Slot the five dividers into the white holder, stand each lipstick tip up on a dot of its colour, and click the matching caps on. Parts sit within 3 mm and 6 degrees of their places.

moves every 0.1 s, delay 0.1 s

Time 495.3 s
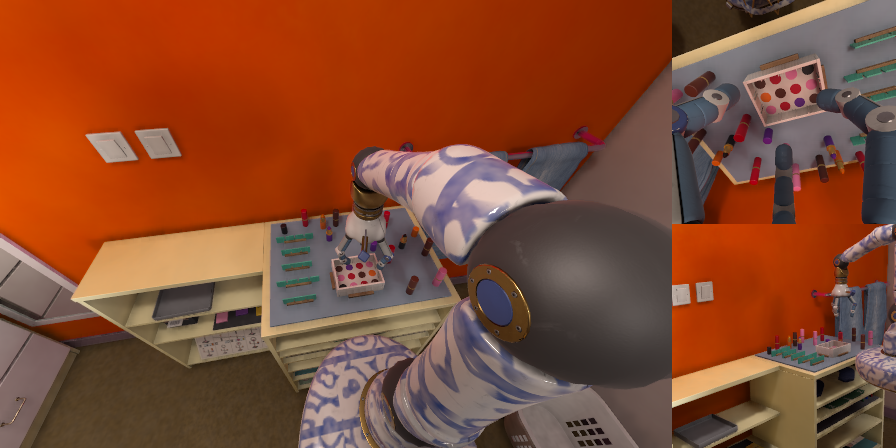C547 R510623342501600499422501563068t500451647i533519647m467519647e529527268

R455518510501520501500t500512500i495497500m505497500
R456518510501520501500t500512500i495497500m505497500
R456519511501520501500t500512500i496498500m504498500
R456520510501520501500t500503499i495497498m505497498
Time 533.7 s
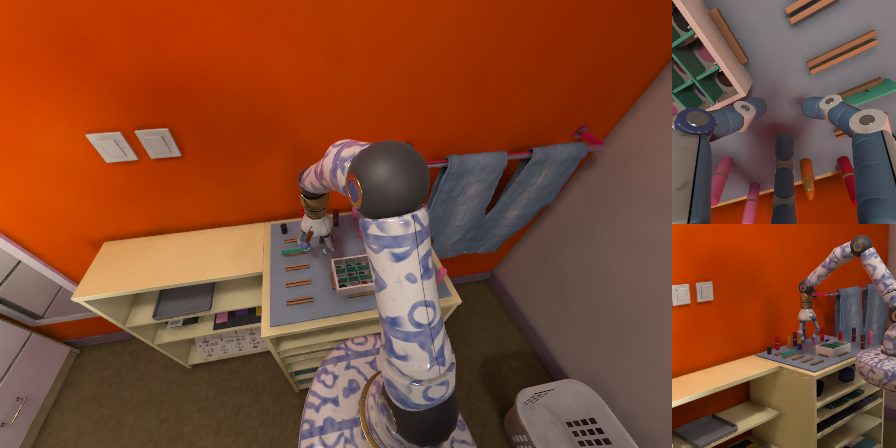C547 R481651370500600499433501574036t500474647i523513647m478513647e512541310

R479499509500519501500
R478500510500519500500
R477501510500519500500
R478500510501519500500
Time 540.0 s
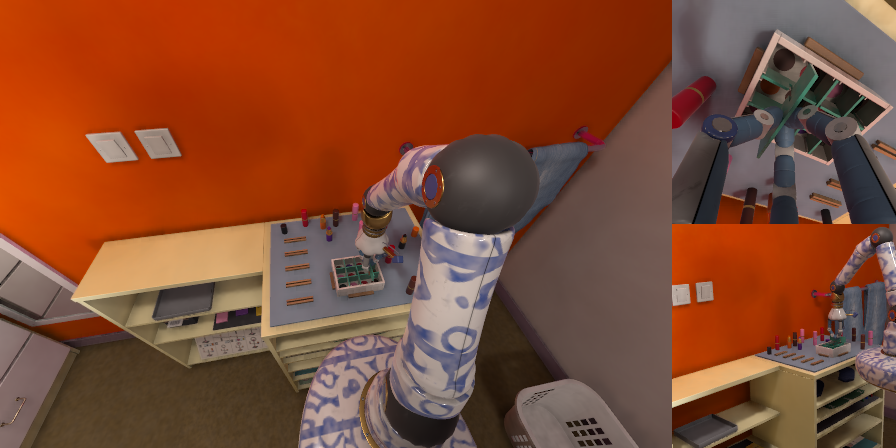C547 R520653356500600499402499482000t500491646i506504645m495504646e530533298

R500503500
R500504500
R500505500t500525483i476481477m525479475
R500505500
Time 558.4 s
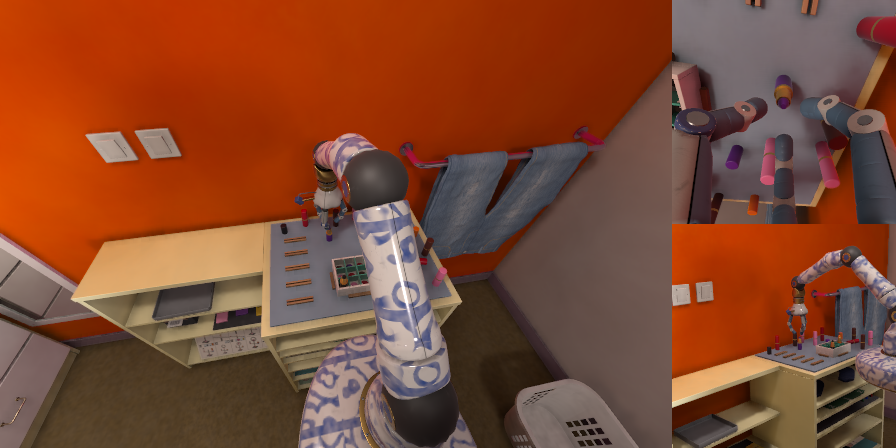C547 R489649395500600499521501598032t500476646i520512647m479512646e510552324

R500520499t500505500i495497500m504498500
R500516499t500505500i495497500m504498500
R500511500t500505500i495497500m504498500
R500505500t500505500i495497499m504497500
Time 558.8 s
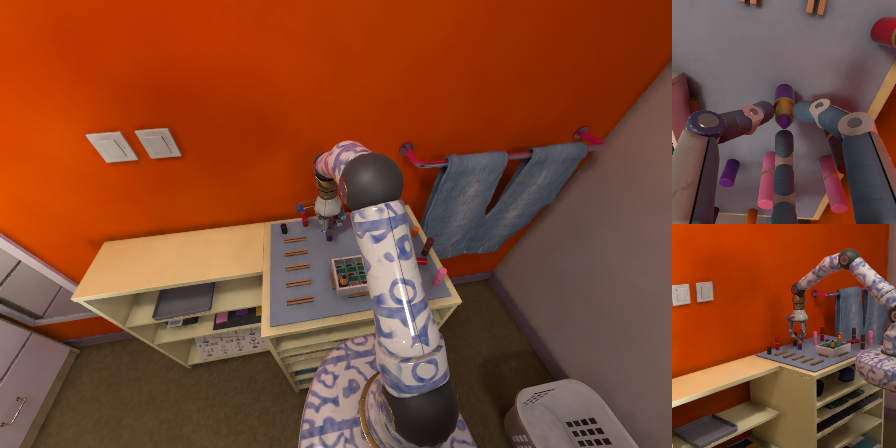C547 R489657394500600499521501598020t500482646i515509647m483510646e510555326

R500502500t500505500i495497499m504497500
Rt500499500i500499500m504497500
R501499499t500503498i495497497m504498498
R503493496t500508496i490494494m509495495
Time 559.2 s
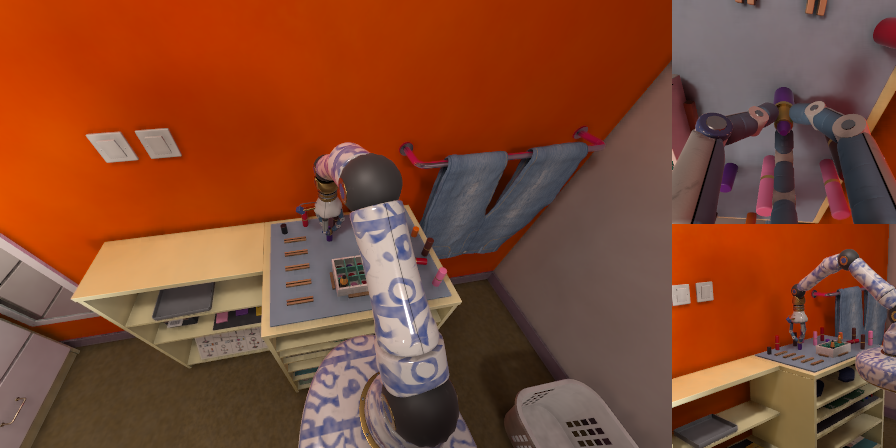C547 R489658395500600499521501598014t500485647i512507647m486508647e510555327

R506485490500501500500t500512495i486492492m512493493
R512478478500502500500t500509496i489494494m509495494
R517476467500504500500
R521477459500505500500i489493494m510494494
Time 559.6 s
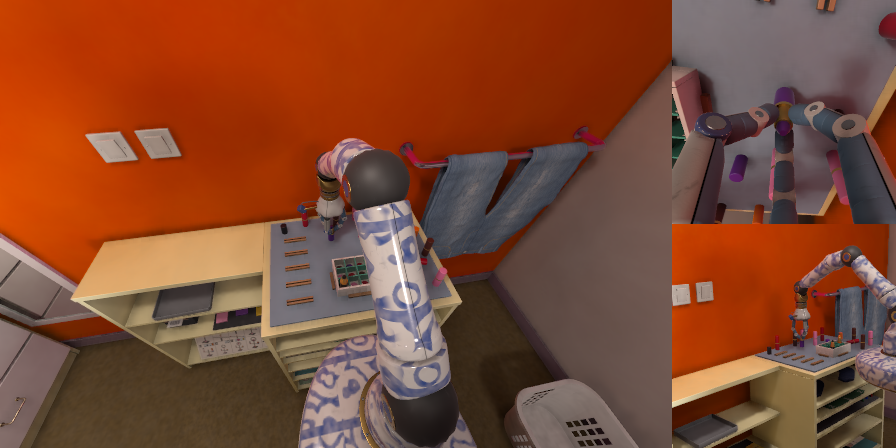C547 R492653390500600499522501598012t500486646i511507646m487508646e512550322

R523480456499506500500t500510495i488492493m512493494
R523484456499506500500t500511495i486491492m513492493
R522487459499505500500t500511494i486491491m514492492
R517492466499504500500
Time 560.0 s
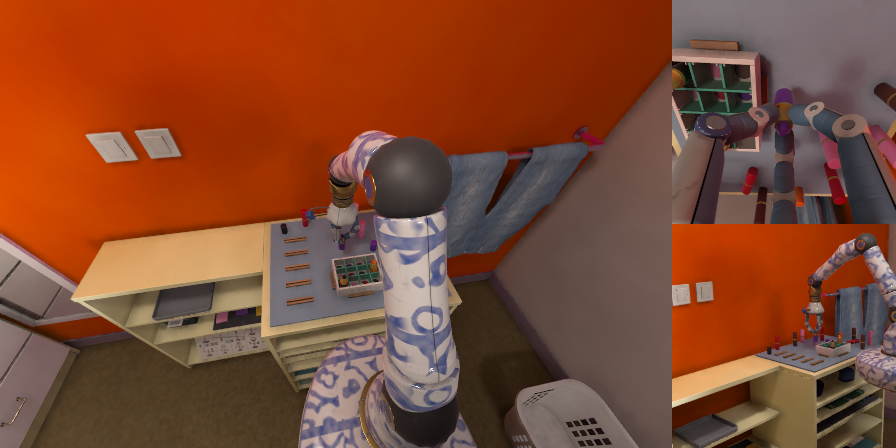C547 R501645373499600500530500596012t500487646i511507646m487508646e517538306

R512496476499503500500
R507499488
Rt500509496i488492494m511493494
hold
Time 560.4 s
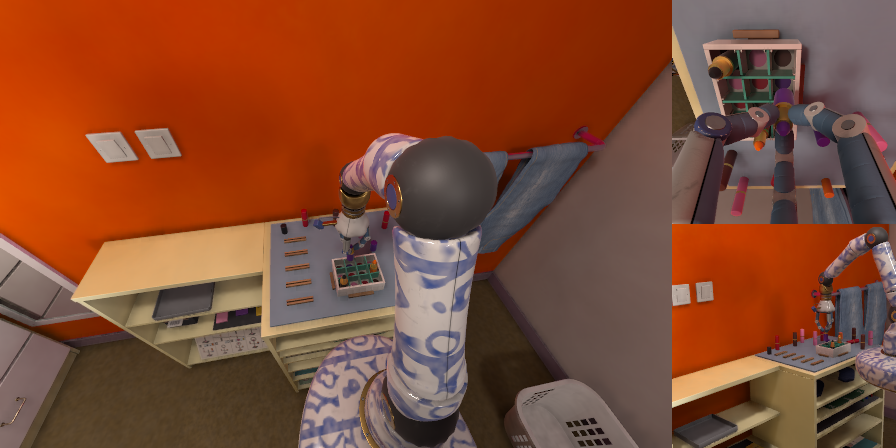C547 R506642362499600500534500594012t500487646i511507646m487508646e521533297

Ri488492493
R500501500t500508496i490493494m509494495
R500506500
R499513501499500500500i491493494
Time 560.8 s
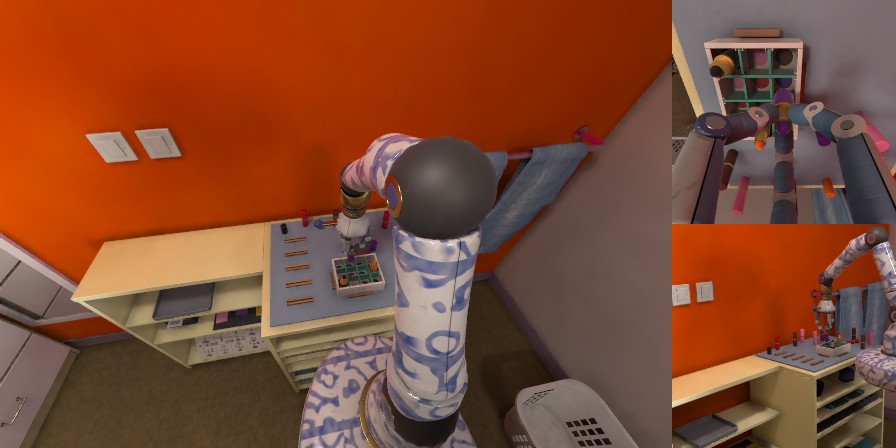C547 R507643362499600499534501594012t500486646i511507647m487508646e521533297

R499520501
R500523501
R500520500
R500514500t500509496i490493494m510494495
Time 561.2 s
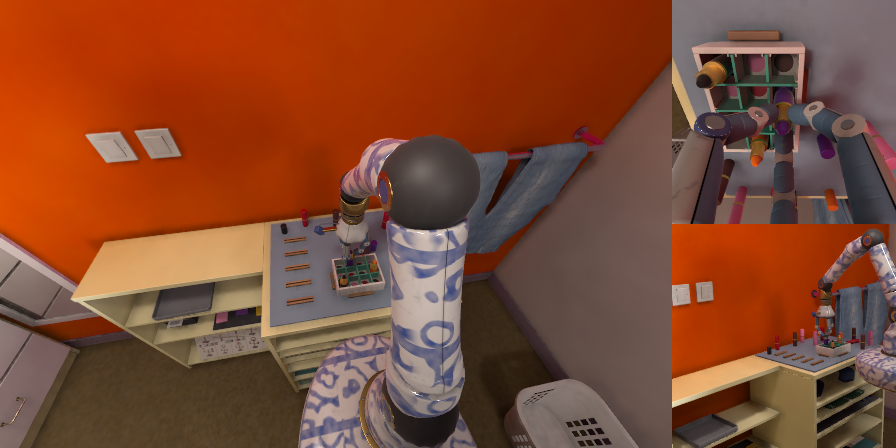C547 R506651363499600498534502594012t500486646i511506646m487508646e519536303

R500507500
hold
hold
hold
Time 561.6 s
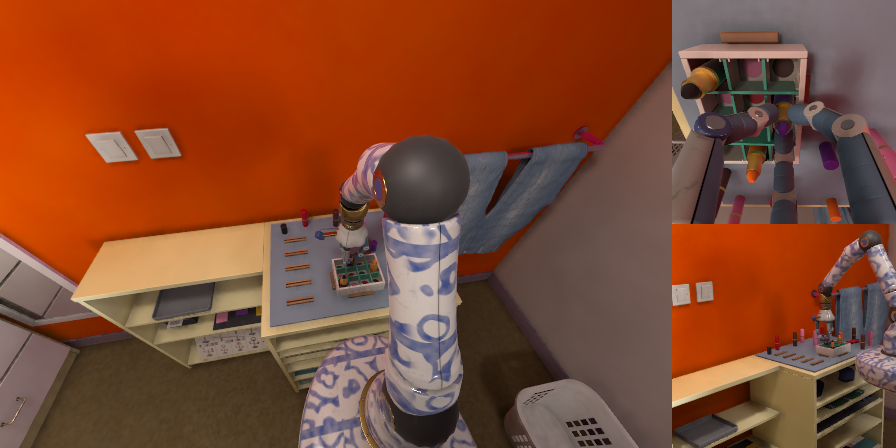C547 R506654363499600498534502594012t500486646i511506646m487508646e519536304

R500501500t500505498i495496497m505497497
Rt500501500i499500500m501500500
R500501500t500499500i501500500m499500500
R500501499t500498500i501501500m499501500
Rt500498500i502501500m498501500
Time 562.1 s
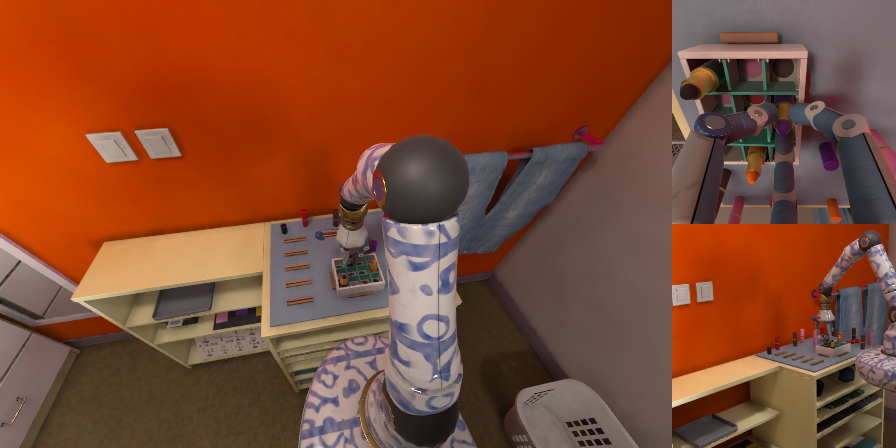C547 R506654363499600498534502594015t500485647i512507647m485508646e519537304

R500499500t500497500i502501500m497501500
R501492501t500492500i509505500m492504500
R502483504500501500500t500488500i512507500m489506500
R505473511500504500500m492505500
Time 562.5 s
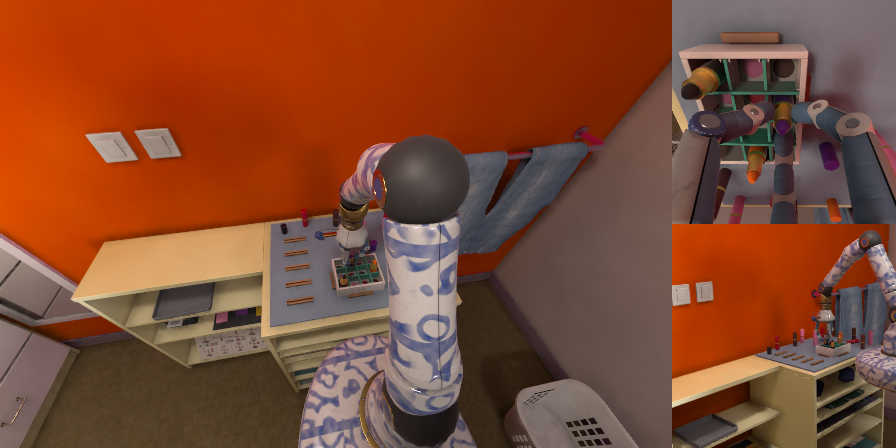C547 R507653363499600498534502594027t500478647i517510647m481511646e519536302

R507469521500507500500
R511474532500511500500
R514482541500513500500t500499500
R516492546500514500500
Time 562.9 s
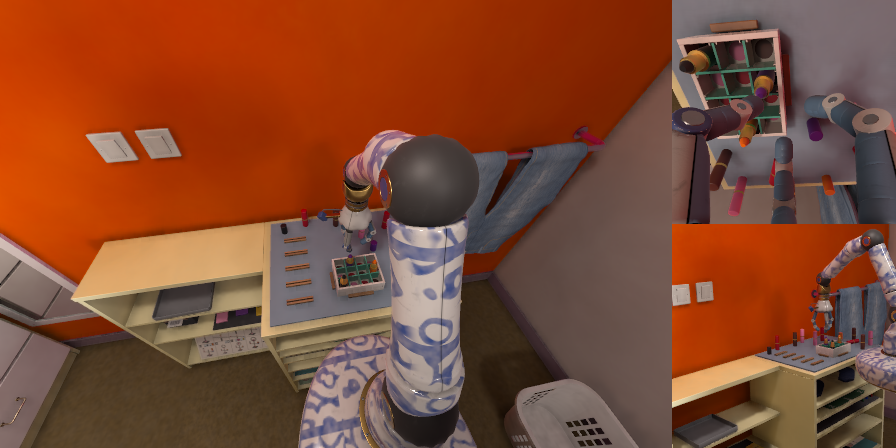C546 R509642371499600499543502590042t500471647i525515647m474515646e520536303

R516499547501514500500
R516507544501513499500
R515511539501512499500
R510514529501509500500
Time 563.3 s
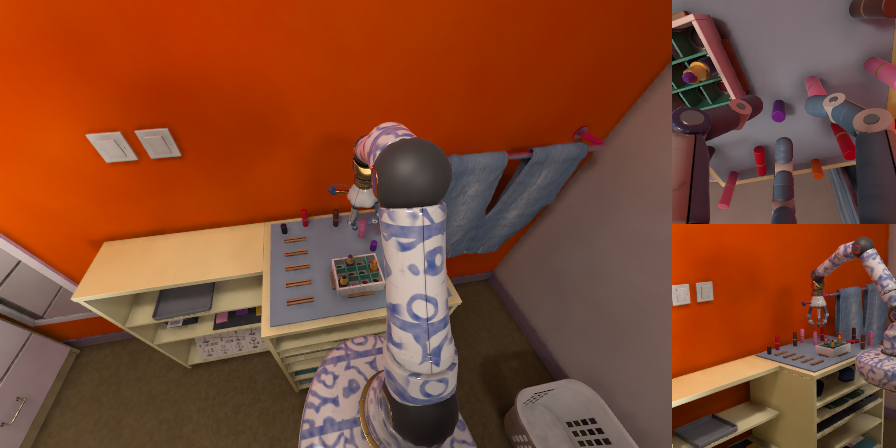C547 R516642392499600498561502579043t500470647i525515647m474515646e520547320

R506514518501506500500
R503509508
hold
R500500500501500500500
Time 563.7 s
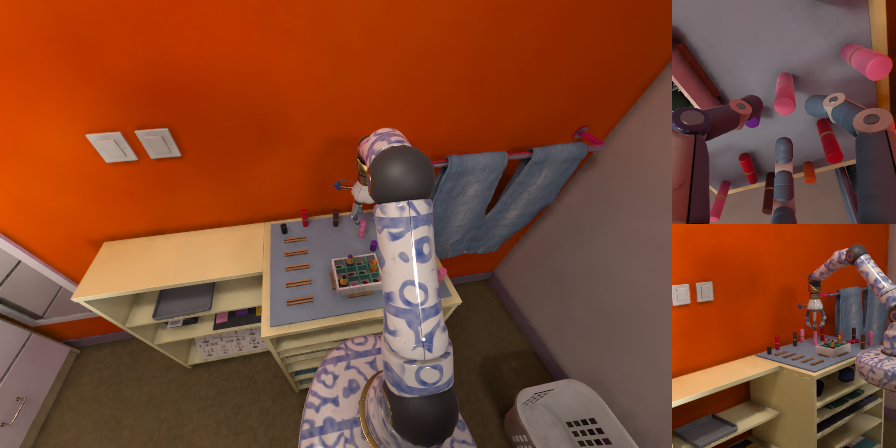C547 R519647399499600499567501574043t500470647i525515647m474515646e520551324

hold
Rt500503500i497498500m502499500
R499505499t500506500i495497500m504498500
R499510499
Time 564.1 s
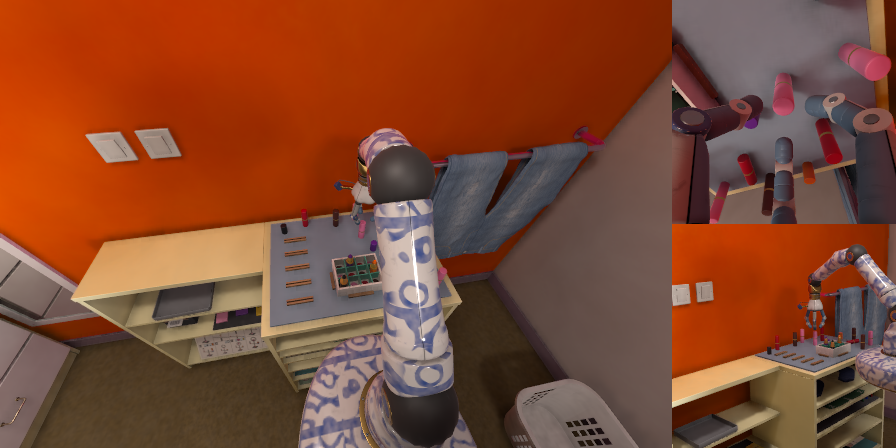C547 R519647399499600499567501574042t500471647i525515647m475515646e520550324

R499513500t500506500i495497500m504498500
R500512500t500506500i495497500m504498500
R500510500t500506500i495497500m504498500
R500508500t500506500i495497500m504498500
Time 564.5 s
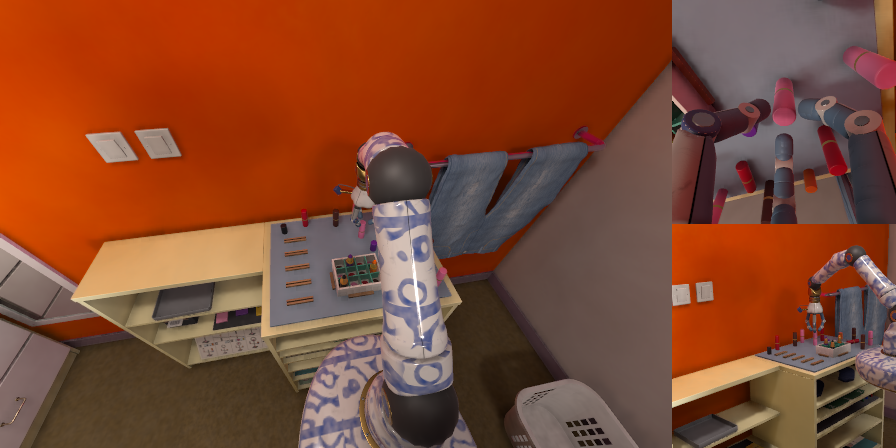C547 R518651398499600499567501574029t500479647i519511647m479512646e519552326

Rt500506500i495497500m504497500
Rt500501500i497498500m504497500
Ri500499499m502499500
R500500499t500506497i493495496m505497497
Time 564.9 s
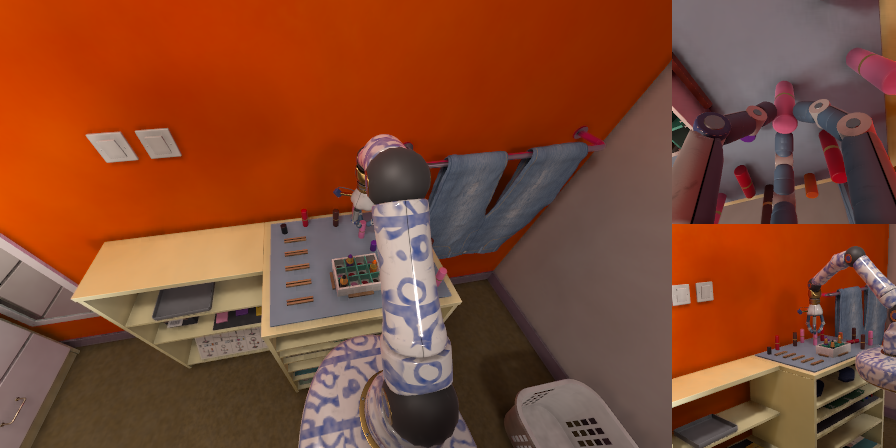C547 R518653399499600499567501574020t500484647i515509648m483510647e519552326

R499493496t500512495i487493493m510494494
R497484491t500513494i485492492m512493493
R492476481t500510496i489493494m510495495
R488472473t500509496
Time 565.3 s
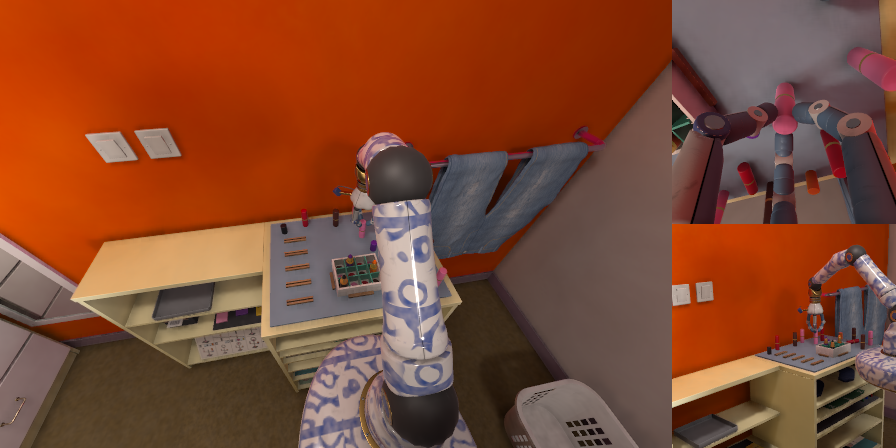C547 R517649396499600499567501574017t500485647i514509646m484509646e519548321

R486471466i489492494m511494495
R485472462t500510495i487491493m512493494
R483474459t500512494i486490492m514492493
R482475458i485490491
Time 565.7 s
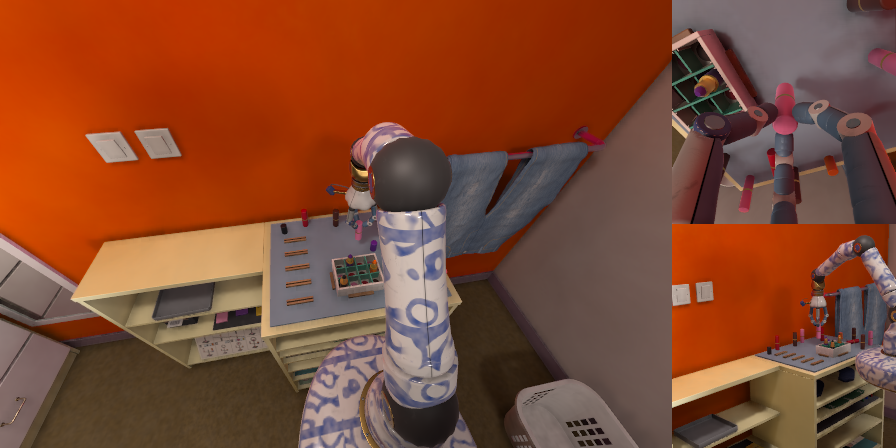C547 R512639384500600500567500574018t500485647i514509647m484510646e518540310

R482477457
R482480456
R482487457
R483493460
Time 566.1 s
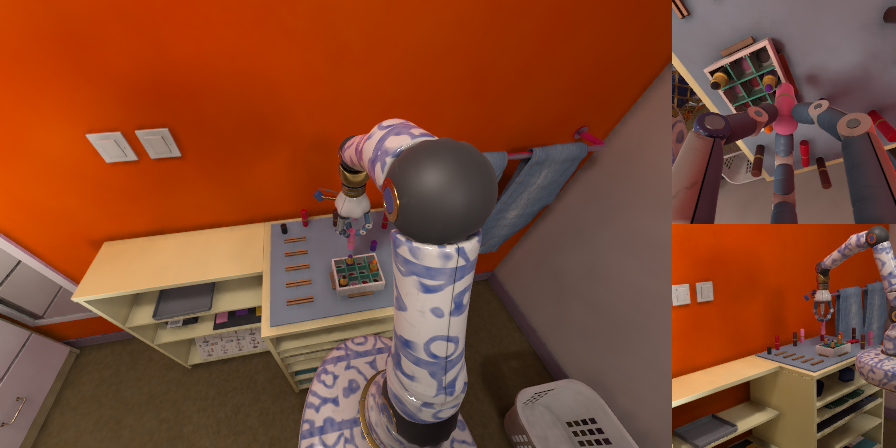C547 R505629366500600500567500574017t500485646i514509646m484510646e520532293

R487502471
R493509484
R497508493t500510495i488491493m512493494
Rt500508496i490492495m510494495
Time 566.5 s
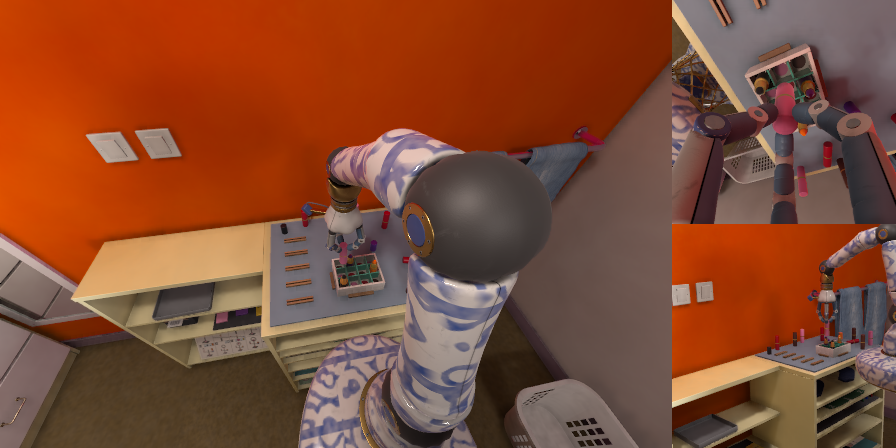C546 R500629353500600500567500574017t500485646i514509646m484510646e522529284

hold
Rt500509496
R500501501m510495495
R499507500500500501500
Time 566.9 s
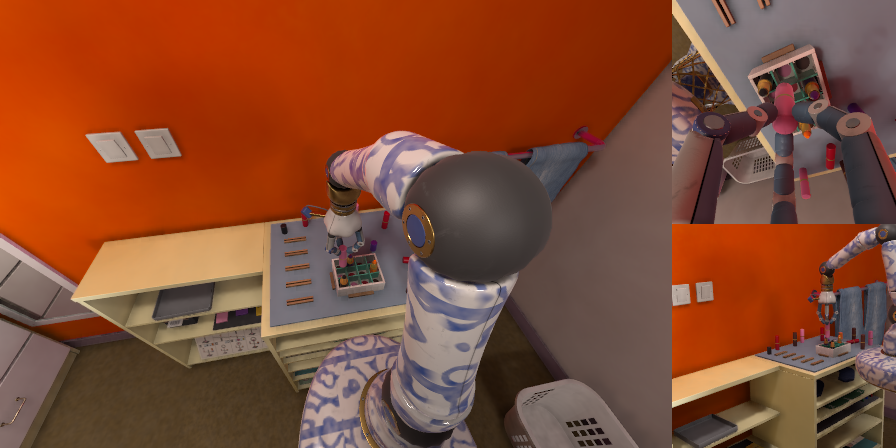C547 R500630352500600499567501574018t500485647i514509647m484510646e522529284

R499514500
R500522500500500501500
R500527501
R500530500i488492494m510494495
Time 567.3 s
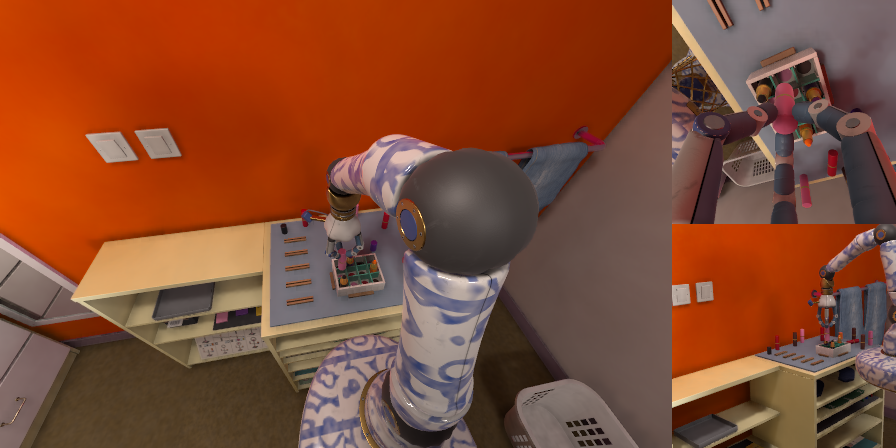C547 R499635353499600499567501574018t500485647i514508647m484510646e521530286

R500528500t500511495i487491493m512493494
R500522499t500512494i485490491m513492493
R500515500m514492493
R500507500t500511495i487491493m512493494
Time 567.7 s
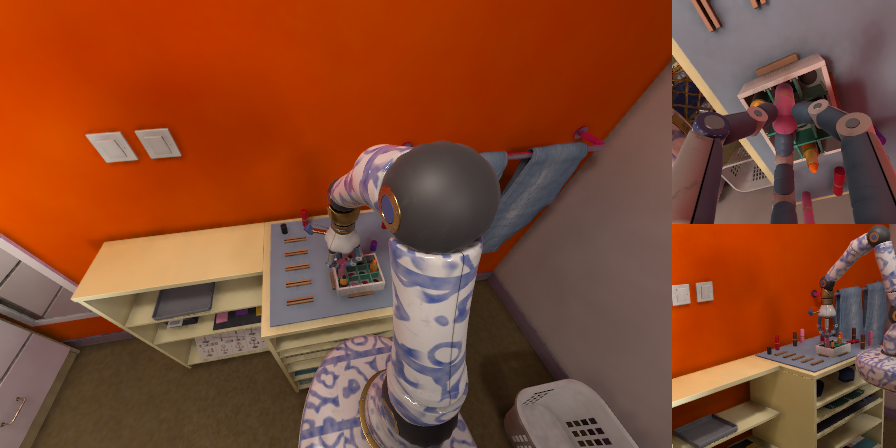C547 R500648352499600499567502574017t500485646i514508647m484509646e518532293

R500502500t500509496i490493494m510495495
hold
hold
R500500500t500505498i495496497m505497498
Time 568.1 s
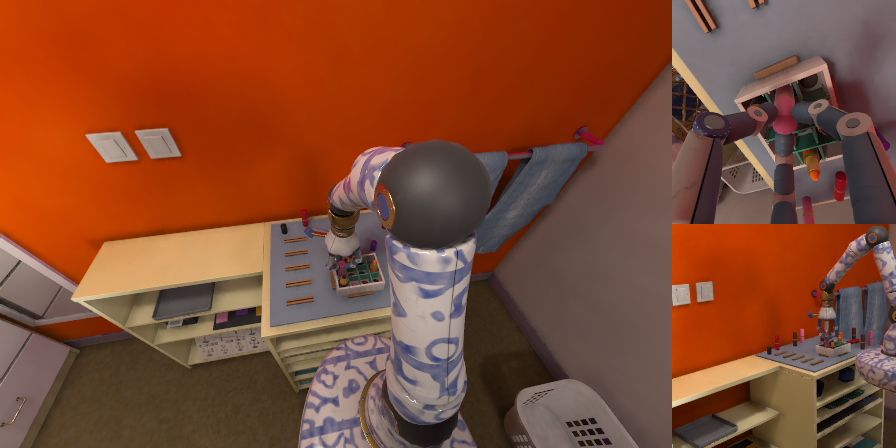C547 R500649352499600499567501574018t500485647i514508647m484510646e518532294

R500501500t500499500i499500500m500499500
Ri501500500m499500500
R500501500t500499500i501501500m499501500
Rt500498500i502501500m498501500
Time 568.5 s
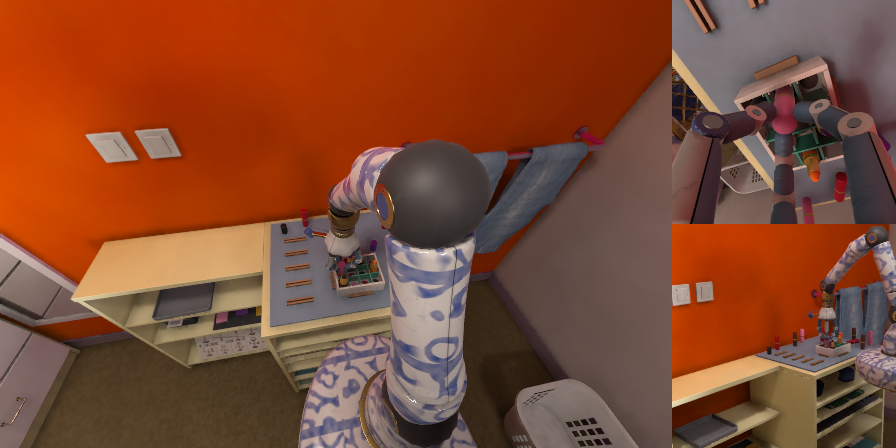C547 R500649352499600499567501574020t500483647i515509647m483510646e518532294

R501499500t500497500i502501500m498501500
R505492500t500490500i507504500m493504500
R513485499t500489500i509505500m491505500
R528482498m494504500
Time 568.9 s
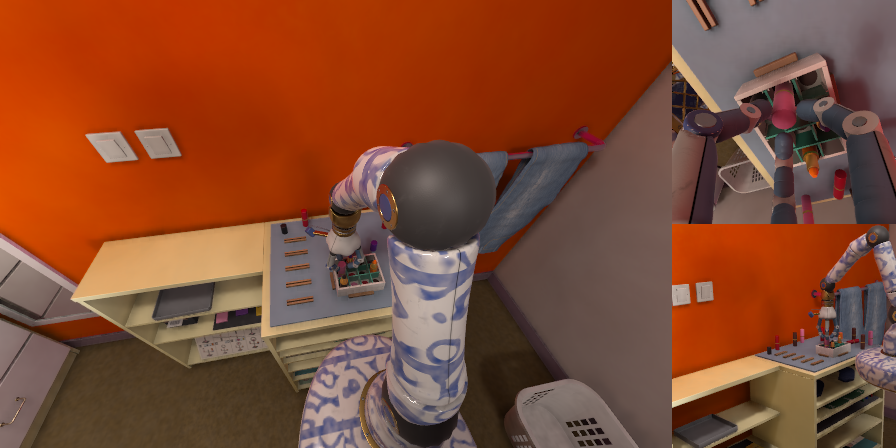C547 R501647352499600499567501574032t500476647i520512647m478513646e518532293

R542484498m498501500
R551489499
R555494498
R556498498
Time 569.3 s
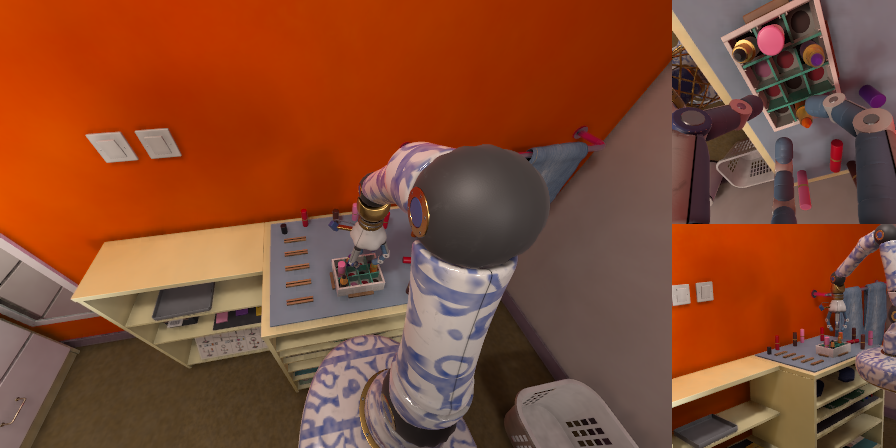C547 R518642352498600500567502574043t500471647i525515647m474515646e524530287

R556500498
R556501499
R557502499500500498500
R556504498
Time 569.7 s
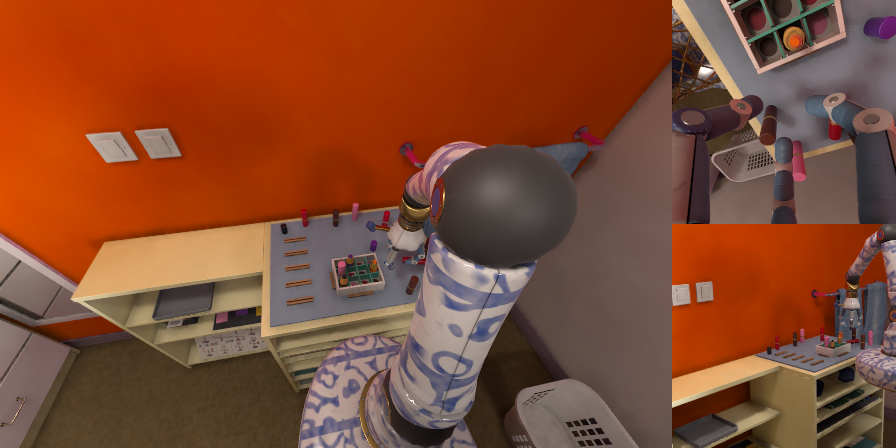C547 R542642352498600500567502574043t500471647i526515647m474515646e529530287

R556506498
R554506498
R550507498
R540507499
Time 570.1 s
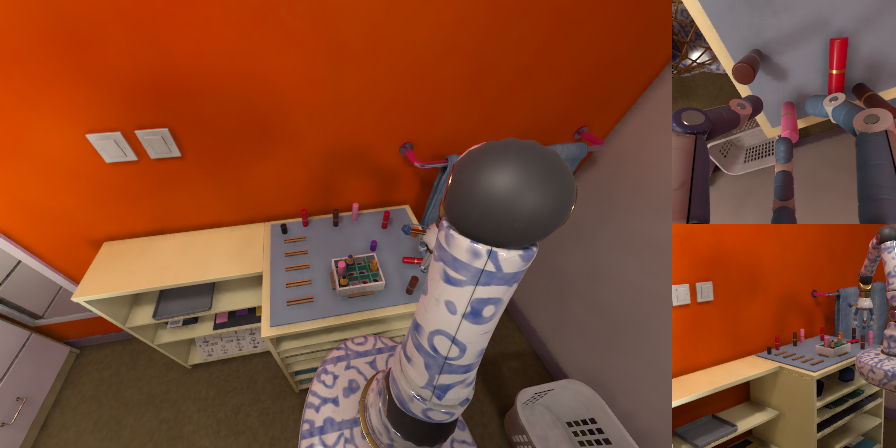C547 R565644351498600500567501574043t500471647i526515647m474515646e533532293

R528506499
R514503499
R504501500500500499500
hold
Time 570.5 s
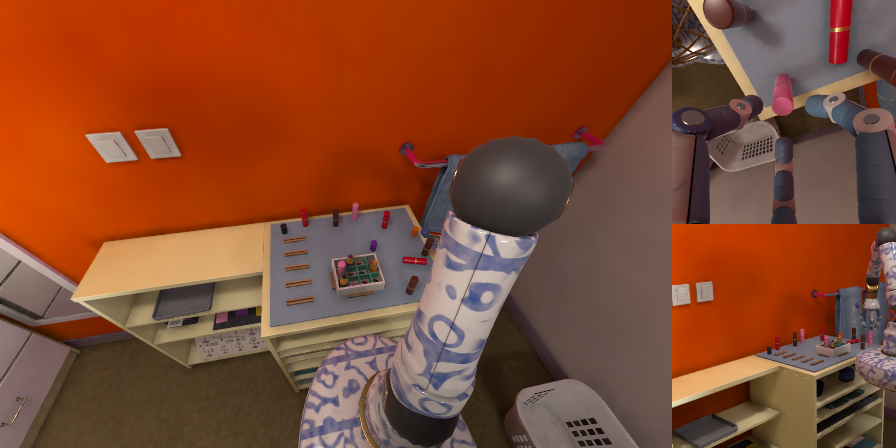C547 R575646351499600500567501574043t500471647i526515647m474515646e537534298

hold
R499505499t500504499i497498499m502499500
R499510499t500506499i495497499m504498500
R499513499t500505500i495497500m504498500
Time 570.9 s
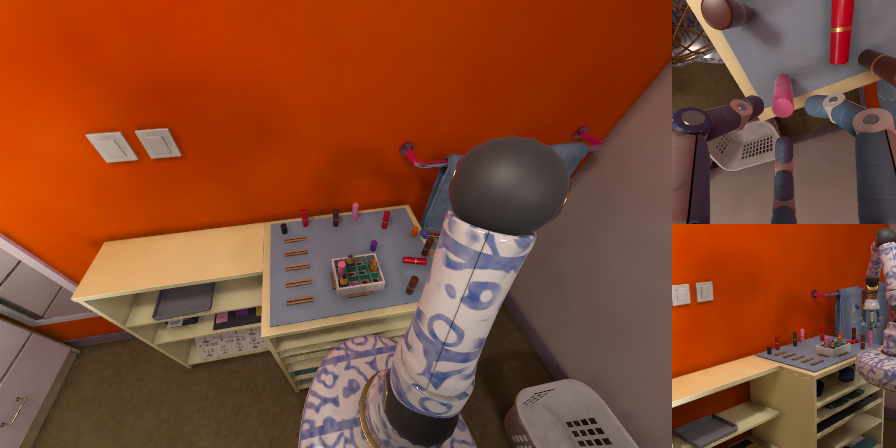C546 R575648351499600499567501574040t500473646i524514647m475514646e537534299

R500512499t500504500m504498500
R500510499t500504500i496498500m504498500
R500508500t500505500i496497500m504498500
Rt500504500i496497500m504497500
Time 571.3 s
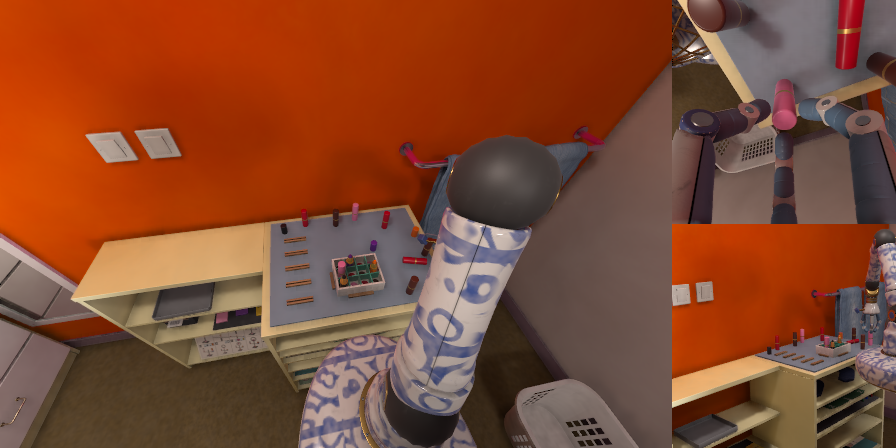C547 R575652350499600499567501574029t500479646i519511647m480512646e538535301

R499501500t500504500i496497500m504497500
Rt500504500i495498500m504497500
R500498500t500504500i495498500m504498500
R499490500t500502499i496498498m503498498
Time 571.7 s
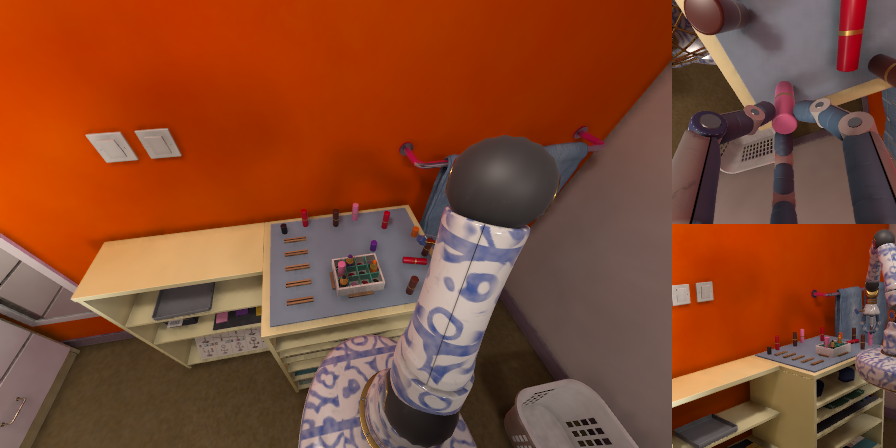C547 R574653350499600499567501574020t500483647i515509648m483509647e538535302

R497479500t500506497i491494495m509495495
R488468499t500510494i486491491m515492491
R478461498t500511494i485491491m515492492
R467461498
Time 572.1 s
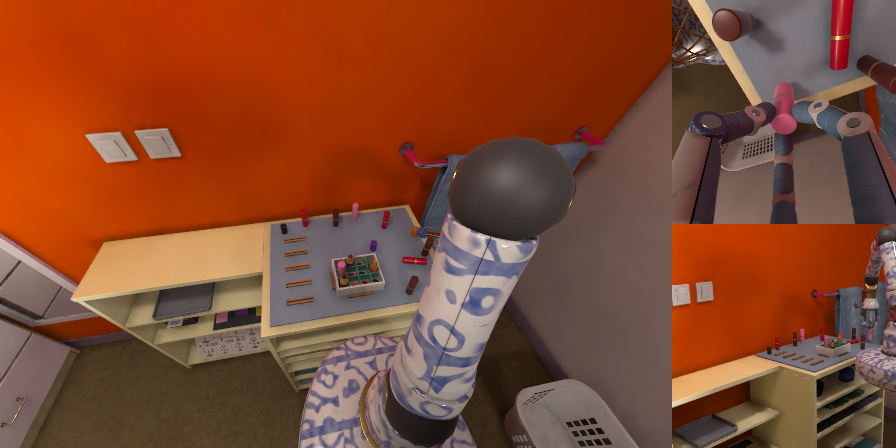C547 R571643350500600500567500574018t500484646i514508646m485508646e536533296

R458467498i486492492
R452475497
R448480497
R446486497
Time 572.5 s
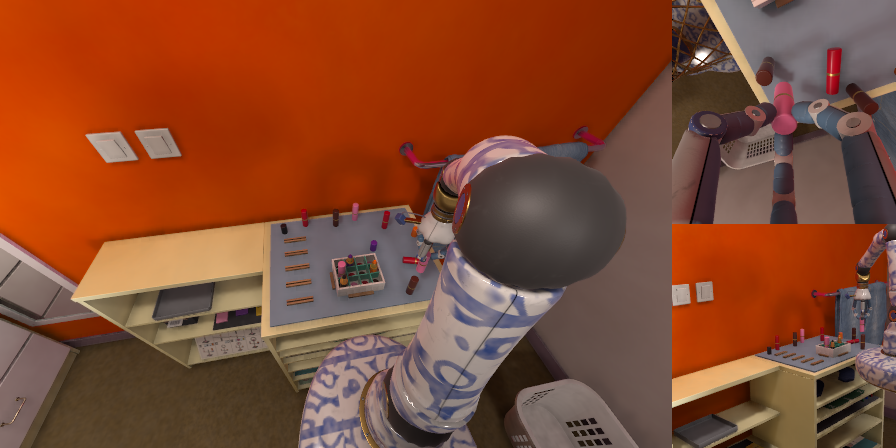C547 R553630349500600500567500574017t500484646i514508646m485508646e532529282

R445490497
R445494497
R445497497
R446500497
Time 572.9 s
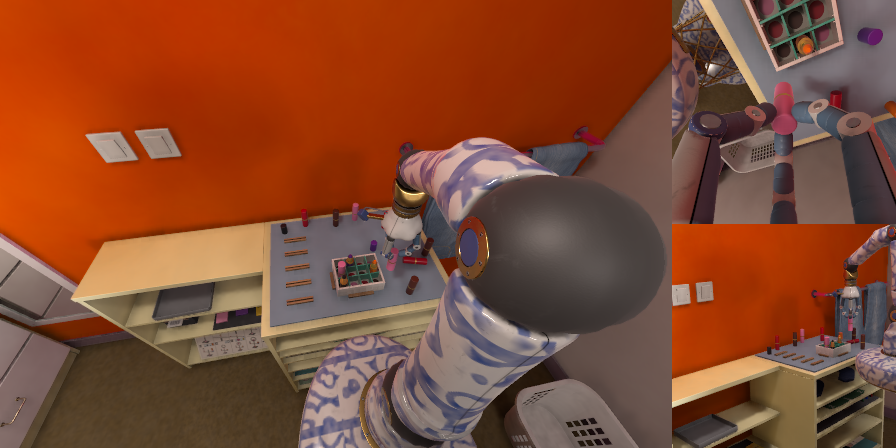C547 R531626347500600500567500574017t500484646i514508646m485508646e530528274

R450502498
R460503498
R472504499
R486503499
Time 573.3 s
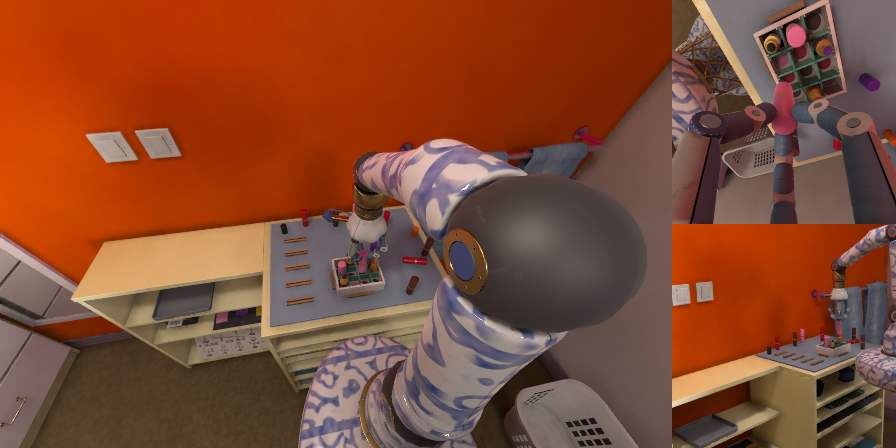C547 R511627346500600499567500574017t500484646i514508646m485508646e527528275

hold
R500500500
R500500500
R500501500
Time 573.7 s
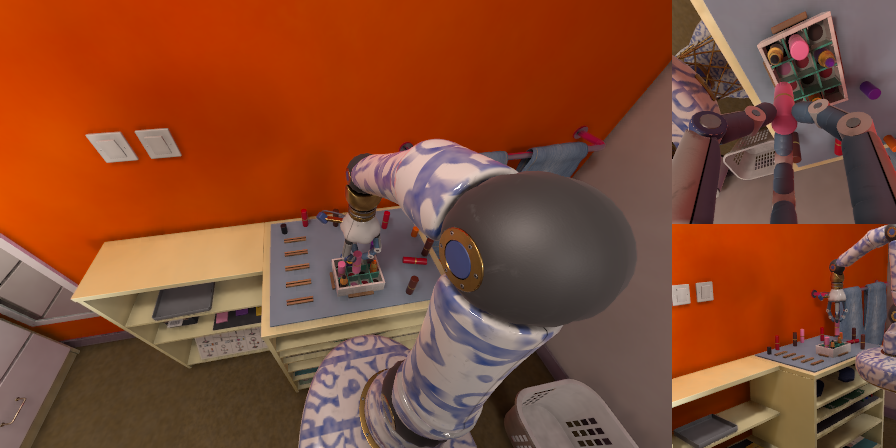C547 R510628346500600499567501574017t500484646i514508646m485508646e527528275

R500508500
R500516500501500500500
R499525501
R500531500
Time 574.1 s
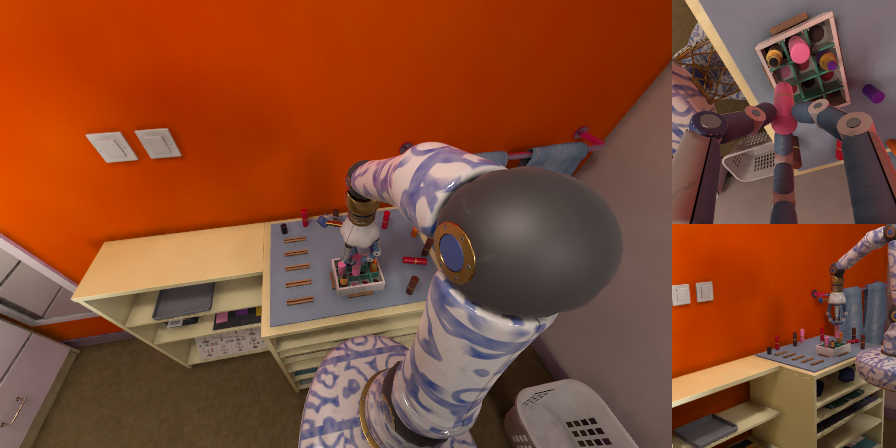C547 R510632346500600500567500574017t500484646i514508646m485508646e526528277

R500533500
R500532500
R500525500
R500518500
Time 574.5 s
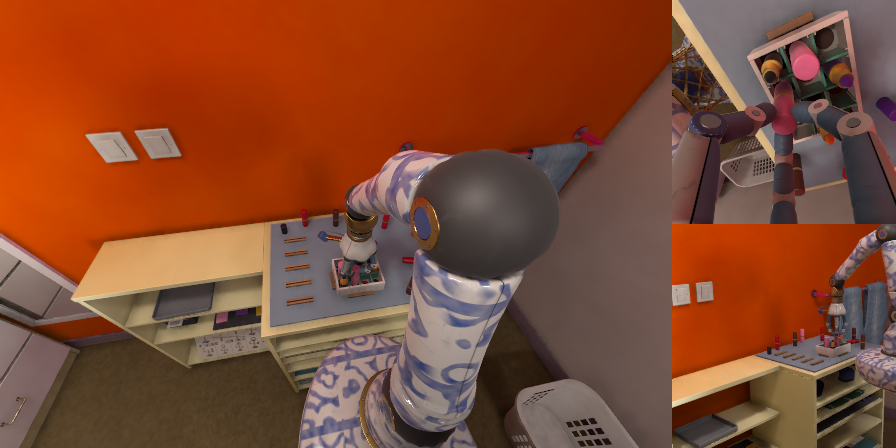C547 R509646346500600500567500574017t500484646i514508646m485508646e524529285

R500509499
hold
hold
hold
